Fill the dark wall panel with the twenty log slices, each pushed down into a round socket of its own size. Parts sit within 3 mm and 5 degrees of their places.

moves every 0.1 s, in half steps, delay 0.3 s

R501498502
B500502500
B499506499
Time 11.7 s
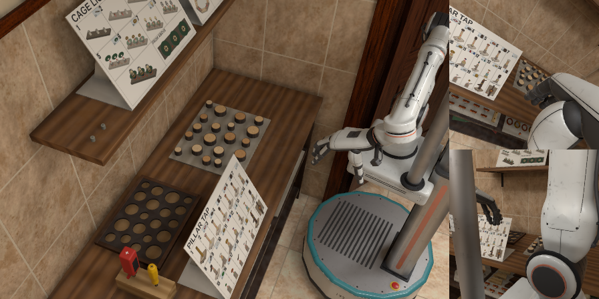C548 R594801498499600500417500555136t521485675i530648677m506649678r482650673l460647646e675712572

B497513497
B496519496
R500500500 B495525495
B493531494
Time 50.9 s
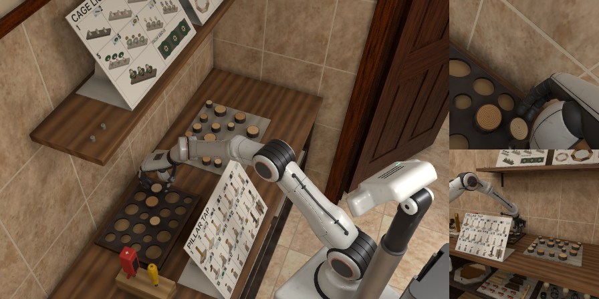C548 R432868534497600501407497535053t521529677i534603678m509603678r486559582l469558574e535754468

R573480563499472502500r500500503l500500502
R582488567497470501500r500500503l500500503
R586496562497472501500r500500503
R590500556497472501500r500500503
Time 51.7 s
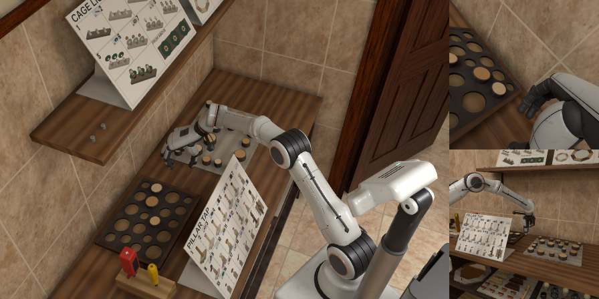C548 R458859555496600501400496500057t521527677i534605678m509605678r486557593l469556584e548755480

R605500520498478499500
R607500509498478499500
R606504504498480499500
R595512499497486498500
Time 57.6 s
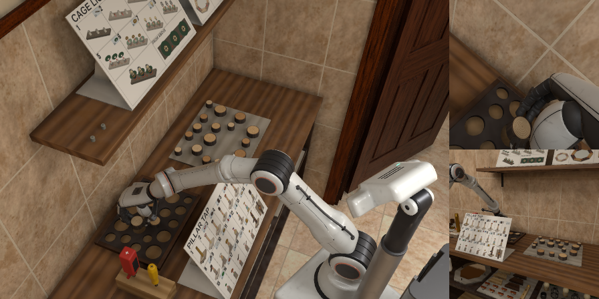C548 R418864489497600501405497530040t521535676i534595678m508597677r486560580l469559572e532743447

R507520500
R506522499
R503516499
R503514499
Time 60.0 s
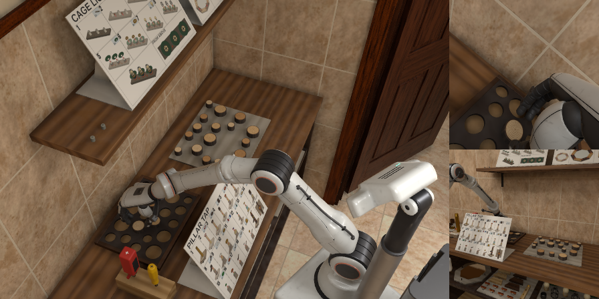C548 R420863490496600501406496533049t521531677i534600678m508601677r486559580l469559573e532741447

R562494583501536498500l500500502
R562498583502536497500r499500503
R564496584504536498500
R562496583503536499500r500500502l501500502
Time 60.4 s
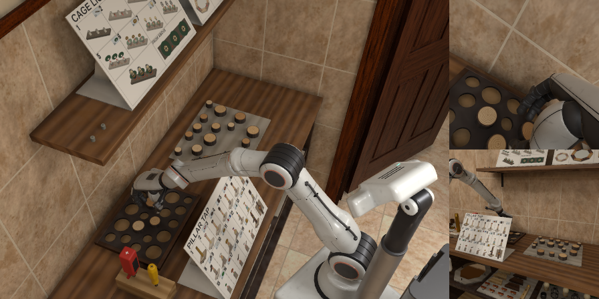C548 R430859504496600501416496555049t522531677i534602678m508601677r486557590l469556580e538737449

R562496583501536498500l501500502
R564500584502536497500
R562500583502536497500l500499502
R562498583503536499500
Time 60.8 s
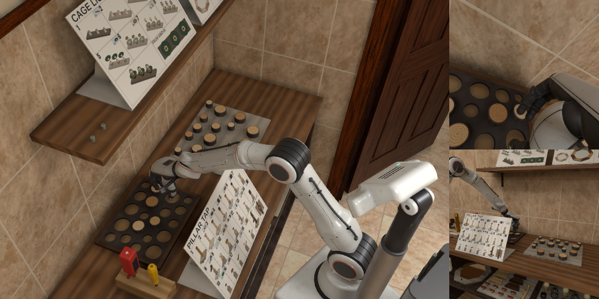C548 R445859524497600502436497577049t522532677i534602678m508601677r486557593l469556583e543736454

R562496583503536499500
R564498581501536498500
R561500582502536497500
R564502581502536497500
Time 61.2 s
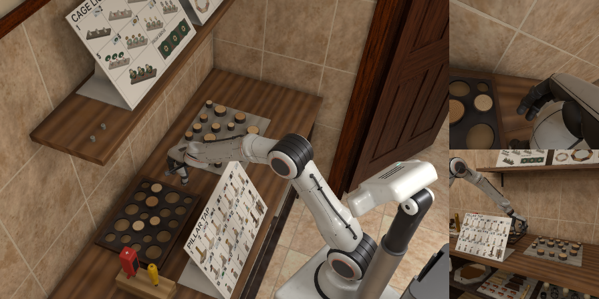C548 R457859540498600502456497590049t522532677i534602678m508601677r486557594l470555585e544737457

R562504580501536498500
R556510571503534499500
R548516561503530499500
R534522542501522498500
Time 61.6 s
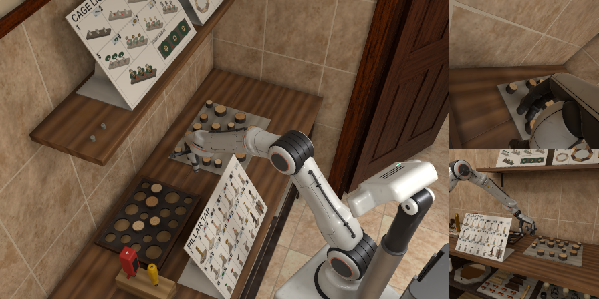C548 R470859558499600503481497598049t522532677i534602678m508601677r486557594l469555585e545740464

R521526526501516498500
R509518511
hold
hold
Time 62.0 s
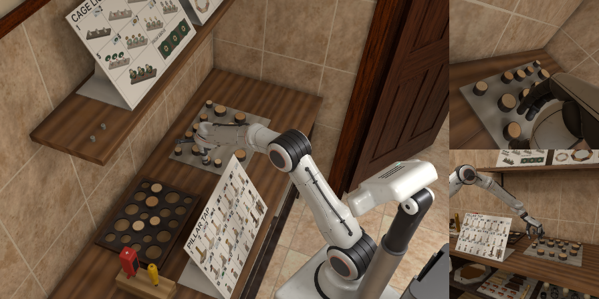C548 R480863572499600502505498600049t522532677i534602678m508601677r486557594l469555585e544748471

hold
R497516498t500503500i499496500m501498500
R493532496t500505500i499494500m501496500
R495534497
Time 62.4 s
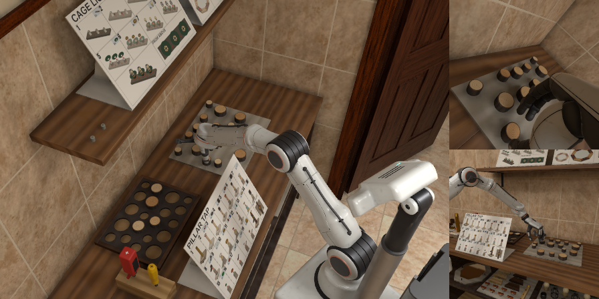C548 R481865573500600503507497600049t522532677i534602678m508601677r486557594l469555585e544748472

R498520499t500504500i500494500m500496500
R503510499t500504500i500495500m500496500
Ri500494500m500496500
Rt499504500i500494500m500496501
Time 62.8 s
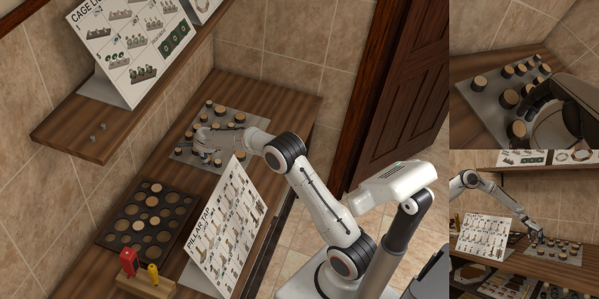C548 R480870573500600503507497600040t522536677i533596678m509598677r486557594l469555585e542751473

Rt500499500i500499500m500496501
R501494498t500499500m500495500
R501472498t500503499i500496499m500499499
R499448494500498500500t500510498i500494498m499498498r500500498l501501498
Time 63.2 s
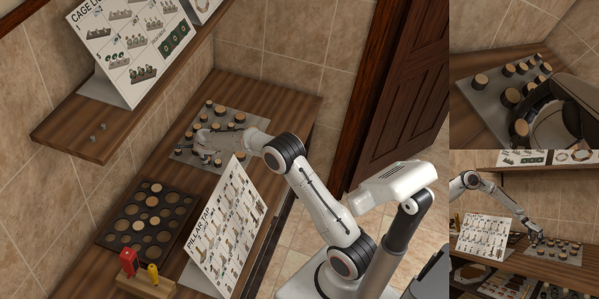C548 R480872573500600503507497600033t521538677i534591679m509593678r486557594l469555585e542752473

R490440483500490500500t501513497i499493498m499498498r500500496l501501496
R477452466500478500500i499495499m500497499r500500496
R459466443500470500500i499494499m500496499r500500496l501501496
R446478426500464500500t501511498r500500496l501501496
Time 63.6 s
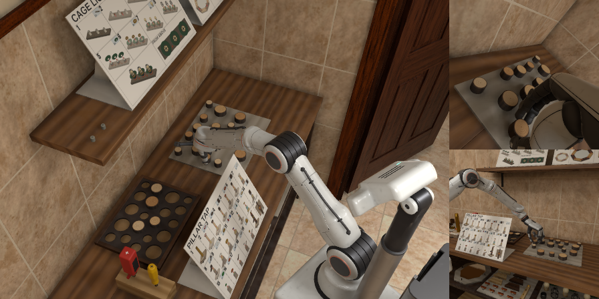C548 R479864572500600503505497600031t521538677i534589678m509591678r486557593l470556584e544747470

R439488418498462499500t501512498i499492498r500500496
R438494417497462501500t501513497m500495498r500501496l500501497
R438498417499462502500r499501496l500501497
R439500415499462502500t502513497i498492498r499501496l500501497
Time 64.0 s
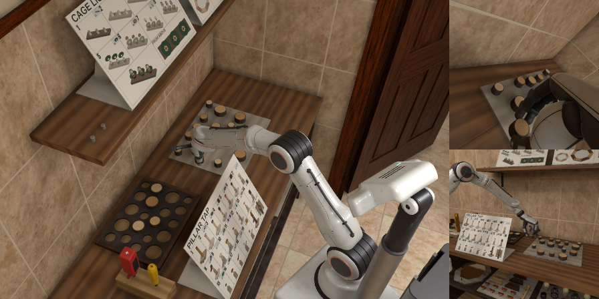C548 R471858561500600504485496599030t521539676i534590679m509591678r486557588l470557579e545741465

R439498416499462502500r499501496l500501497
R440498417497462501500
R439500416496460502500r500502498l500501498
R439498416496460502500
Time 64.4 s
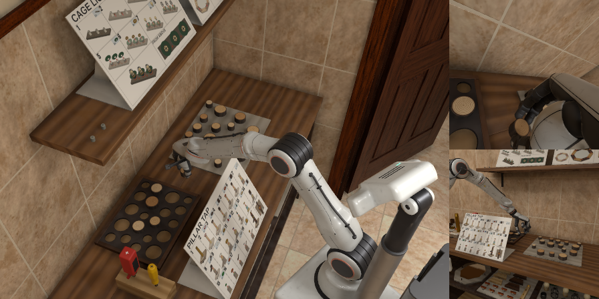C548 R455858541499600504454496589030t521540676i534590679m509591678r486558583l470558575e543737457

R439498416499460502500
R437498414498462503500i499491497r499502499
R439500415496462502500
R441500419496462502500
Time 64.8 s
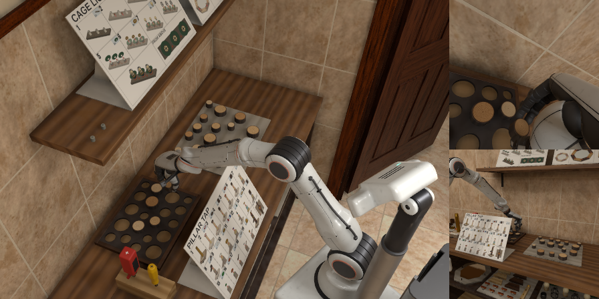C548 R442858522499600503430497572030t521540677i534590679m509591678r486560580l469559573e541736452

R438498417498462503500
R439498415498462503500
R435498413496460502500
R436502416496462502500
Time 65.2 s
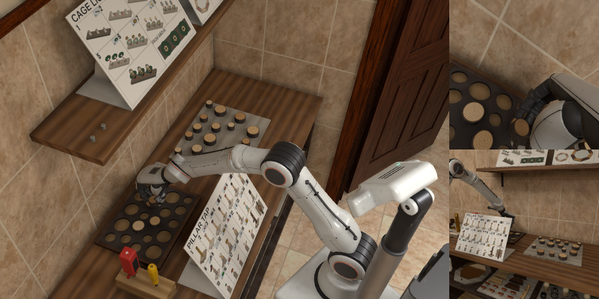C548 R428858505498600503413497549030t521540677i534589678m509591677r485561580l469560572e537738449

R441508422496464502500
R450514431498468503500
R465520452498474503500
R478526471496482502500
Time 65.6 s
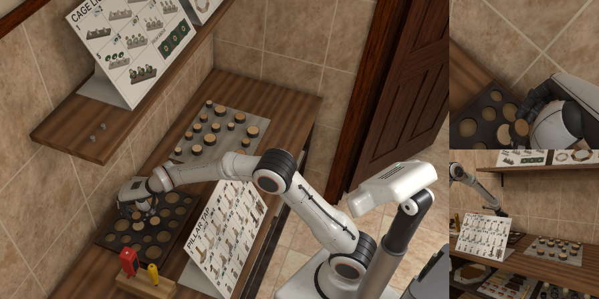C548 R415859487498600502403497523030t521540677i534589678m509591677r485561580l469560572e530743446

R491518489496490502500
hold
hold
hold
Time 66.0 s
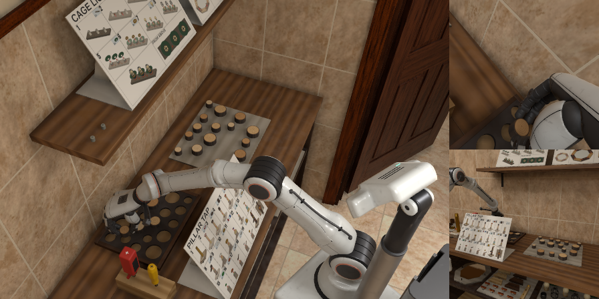C548 R408864477498600501400498506030t521540677i534589678m509591677r485561580l469560572e526749446

hold
R504500501499500502500
R505498503
hold
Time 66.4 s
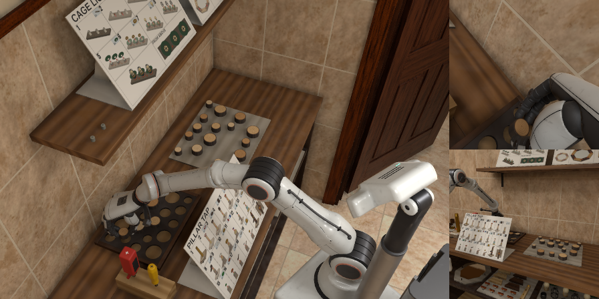C548 R407864477497600500400497505030t521540677i534589678m509591677r485561580l469560572e526749446

hold
hold
R502510497
R503522495
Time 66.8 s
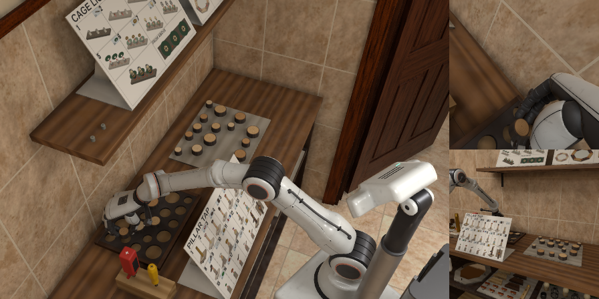C548 R408864478496600500400496505030t521540677i534589678m509591677r485561580l469560572e526749447

R502524497
R502514501
R503512499
R503514499
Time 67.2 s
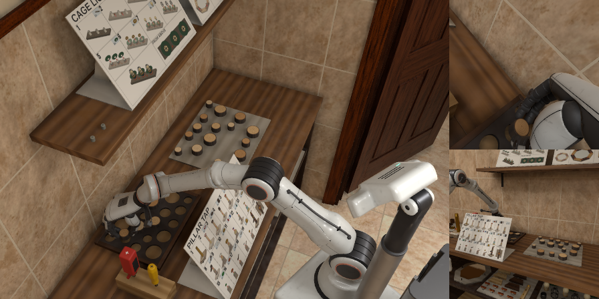C548 R408867477497600500400497505030t521540677i534589678m509591677r485561580l469560572e525750447

R503514499
R503510499
R503504499
R503504499
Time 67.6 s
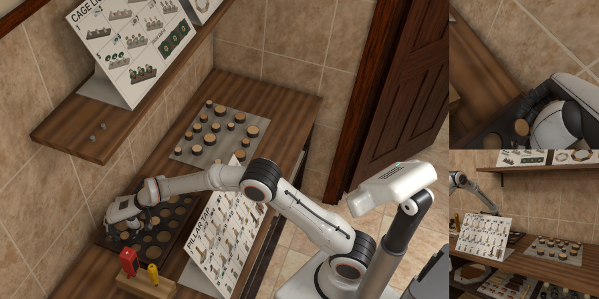C548 R408871477497600500400497505029t521540677i534589678m509591677r485561580l469560572e524752447

hold
hold
R503502499t501507499i499496499m500498500
Rt499500500i500499500m500499500
R503500499t500499500i500501500m500501500
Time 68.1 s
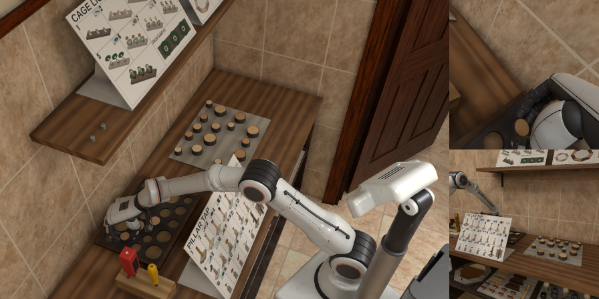C548 R408872477497600500400497505029t521539677i534589678m509591677r485561580l469560572e524752447

R503498499t500498500i500502500m500502500
Rt500498500i500502500m500503500
R503492499t500497500i500503500m500503500
R503470499t501495500i500506500m500504500r500497504l501497503
R505448503500504500500t501498500r501496505l500498504
R514442522500510500500r500497509l501497508
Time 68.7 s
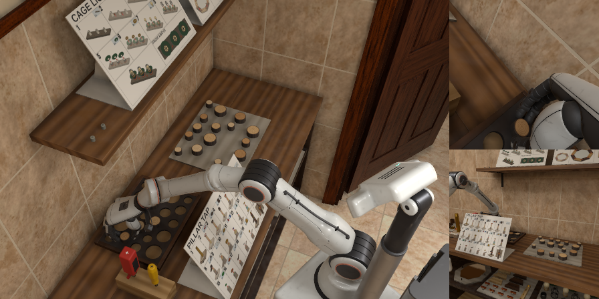C548 R408872477497600500400497505035t521537677i534592678m509594678r485561580l469560572e524752447

R525454546501516498500t500501500r500500506l500500505
R535470574501522498500t500501500r500500504l501499503
R542482591500526500500r500500503l501500502
R546492601500530500500r500500503l501500502
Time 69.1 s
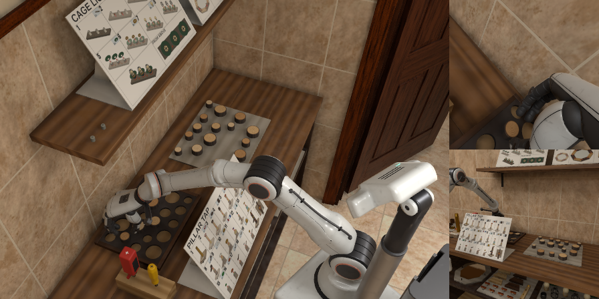C548 R410861482496600500401496512042t521534677i534598678m509597678r486557588l469556580e528746447

R546494603501530498500r500500503l500500502
R547498602501530498500r500500503l500500503
R546498603503530499500
R543498604503530499500
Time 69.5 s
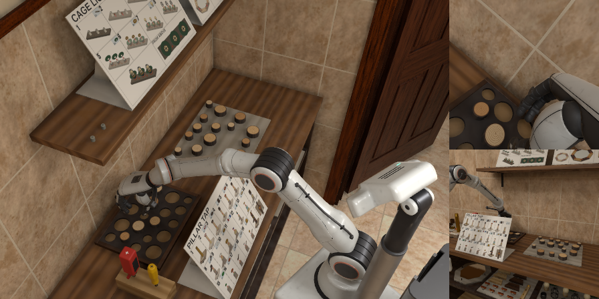C548 R419859503497600500406497533041t521535677i534598678m509597678r486558591l469556582e533744453

R543498604503530499500l501499501
R543498604503530499500
R542498606503530499500
R540498606501530498500
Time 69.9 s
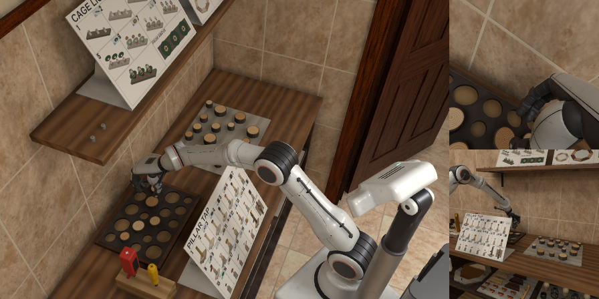C548 R428859526497600501416497554041t521535677i534598678m509597678r486557594l469556584e536746459

R540498606504530498500
R540498606504528498500
R540498606503528499500
R538498608503528499500
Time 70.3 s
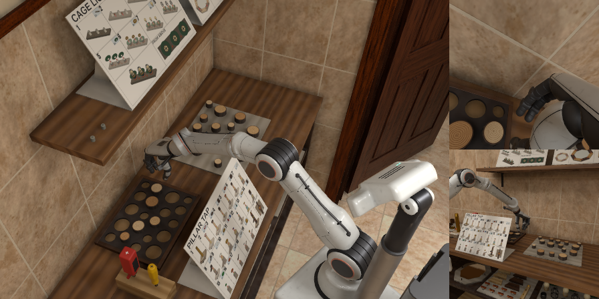C548 R436859546497600501428497569041t521535677i534598678m509597678r486557594l470555585e537749465

R538502605503526499500
R532508596503524499500
R528516584504522501500
R519524558504516501500
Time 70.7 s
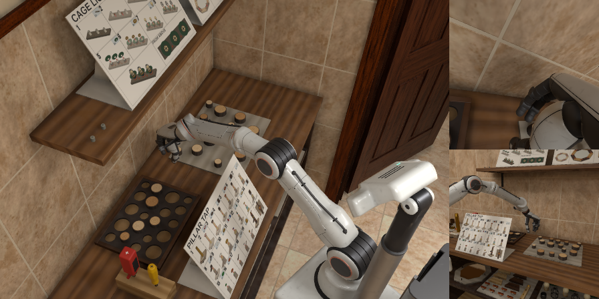C548 R445859572498600501445498584041t521535677i534598678m509597678r486557594l470555585e537761476

R511526534503510499500
R504518515
R502506504503502499500
hold
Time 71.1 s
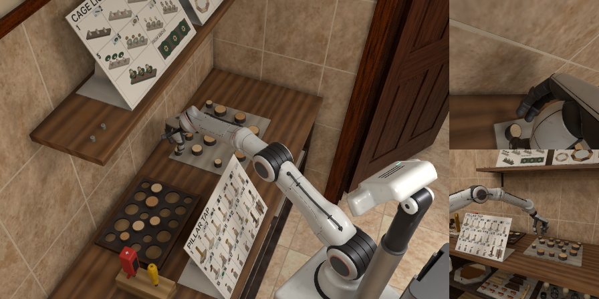C548 R449863585498600502456498590041t521535677i534598678m509597678r486557594l470555585e537771481

hold
hold
R501498498
R499498497
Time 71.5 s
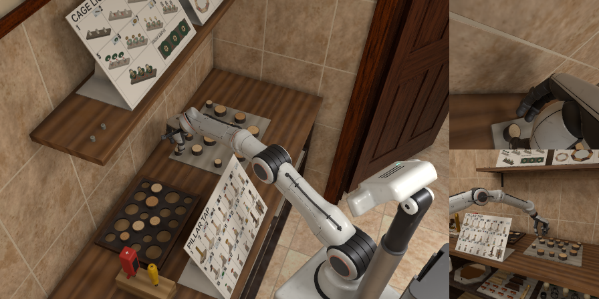C548 R449865586498600503457497590041t521535677i534598678m509597678r486557594l470555585e536775482

R501496496
hold
hold
hold
R501520498t500503500i500496500m500497500
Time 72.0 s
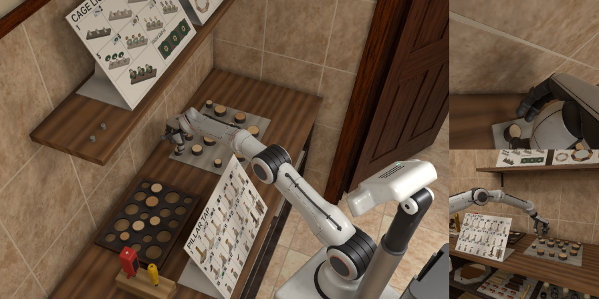C548 R449865586499600503457497590041t521535677i534598678m509597678r486557594l470555585e536774482

R503538499t500505500i500494500m500495500
R503536499t500505500i500494500m500495500
R503514499t500504500i499494500m500495500
R501502498t500504500i500494500m500495500
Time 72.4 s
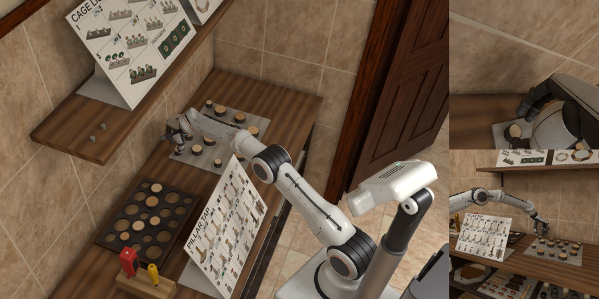C548 R449866586499600503457497590040t522536677i534597678m509597678r486557594l470555585e536775482

Rt500504500i500494500m500495500
Rt500499500i500499500m500495500
Rt500504499i499497499m500498499l500500499
R504496498t501510497i499495498m500497498r500500496l500501497
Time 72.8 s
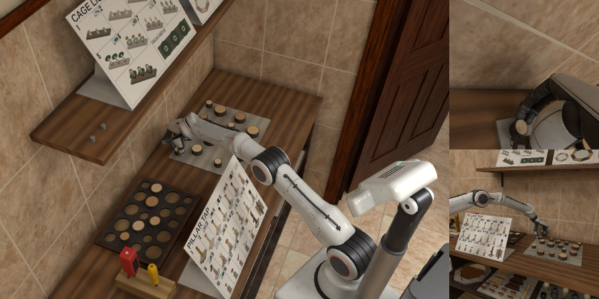C548 R449871586498600503457497590028t522541677i534589679m509590678r486557594l470555585e535778482

R504474498t501513497l501501496
R501448496500498500500t501510498r500500496l501501496
R497438479500488500500r500500496l501501496
R495450458500480500500t500509498i499495498m500495498r500500496
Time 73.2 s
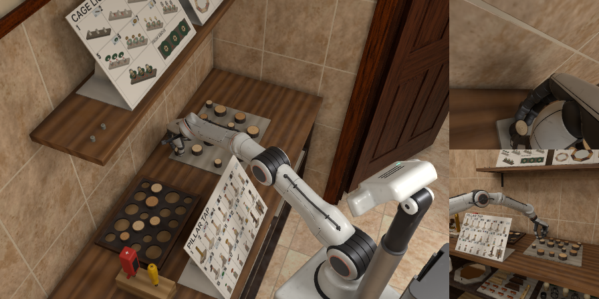C548 R449871586499600503457497590025t522541676i534587678m509588678r486557592l470556583e536776482

R489464430500472500500t500510497i499494498r500501496l501501497
R481476406500466500500t501511497r500501496l500501497
R475488394497464501500t501512497r500501496l500501497
R472494395497462501500r500501496l500501497
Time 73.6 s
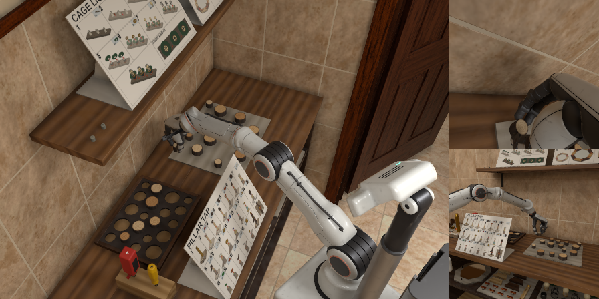C548 R448861581498600503450496587025t522542676i534587678m509589678r486557587l470557578e537767480

R468498397497462501500r499501497l500501497
R465498397497464501500
R464500396497462501500r499502498
R463498398497462501500
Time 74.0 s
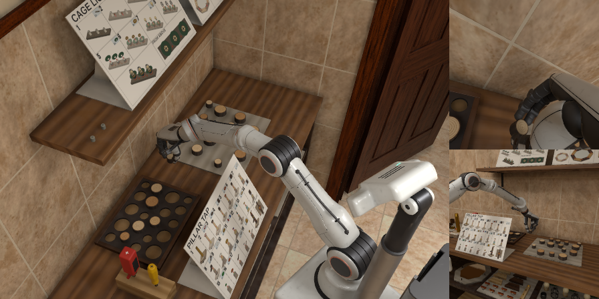C548 R443858560498600504429496570024t522543676i534587678m509589678r486558583l470558575e539753471

R463498398494462501500
R463498398494462501500
R461500397496462502500
R461504399497464501500
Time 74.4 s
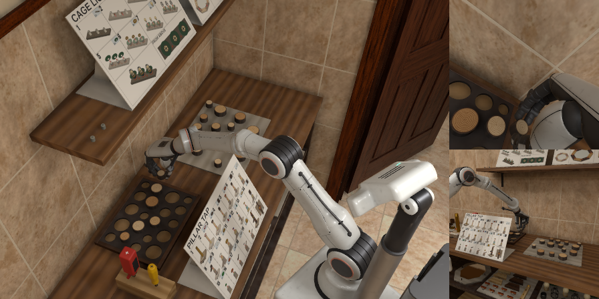C548 R435858538497600504412496548024t522543676i534587678m509589678r485560580l469559573e539747465

R466510407497466501500
R471516421496470502500
R482524444496476502500
R489528466497482501500
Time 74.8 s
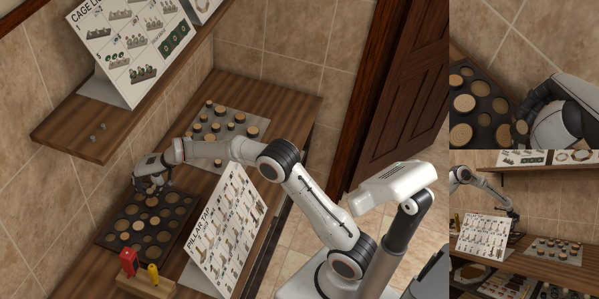C548 R426858514497600502402497519024t522543676i534587678m509589678r485560580l469559573e535745458

R497518486
R501504496
hold
R503498499499500502500
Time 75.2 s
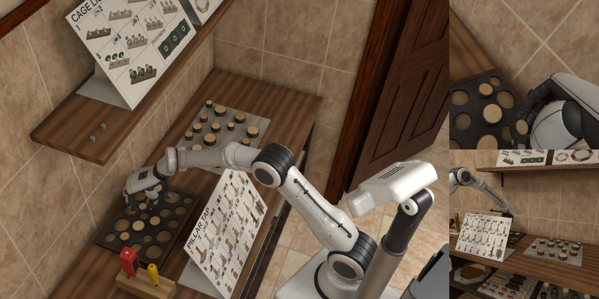C548 R422864503497600501400497503024t522543676i534587678m509589678r485560580l469559573e532748458

hold
hold
hold
hold
